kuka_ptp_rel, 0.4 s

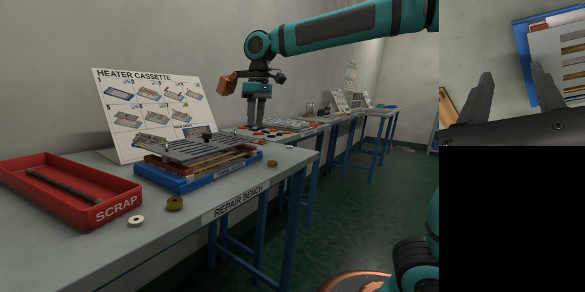R joints -34 -9 108 1 81 7, 473 278 120, -1 1 -100, -45 89 1, 44. Camera -136 673 217, 89 -39 -25, -40 -92 3

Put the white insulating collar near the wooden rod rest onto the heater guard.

PTP_REL {A1 12.87, A2 -1.93, A3 1.80, A4 -0.11, A5 0.15, A6 -13.08}
